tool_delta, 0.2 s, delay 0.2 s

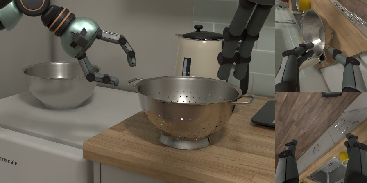R 144 109 445, 0 100 0, -26 0 96, 126, tips 0 -75 146, 12 74 147, -12 74 147. L -32 193 872, 77 63 10, -63 77 -8, 39, tips 0 29 145, 12 -28 146, -12 -28 146. Camera 1271, 1 27 96, 100 -2 0

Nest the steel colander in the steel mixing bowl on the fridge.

L501511528501500500490t500495500i500504500m500504500
